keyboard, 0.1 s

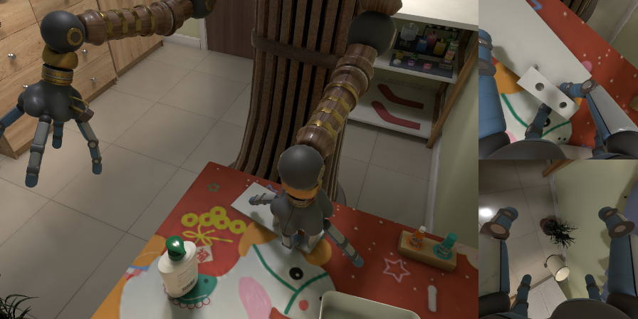R -438 563 593, -29 87 -41, -93 -35 -9, 195, tips 0 -110 179, 110 0 179, 0 109 179, -110 0 179. L 150 731 513, 14 97 19, 59 -24 77, 15, tips 0 18 178, 143 0 160, 0 -17 178, -144 0 159. Base. Camera 762, 0 69 72, 100 0 0

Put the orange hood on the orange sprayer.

L> d2 f1 w1 x15 index -2 0 2 ring 2 0 2
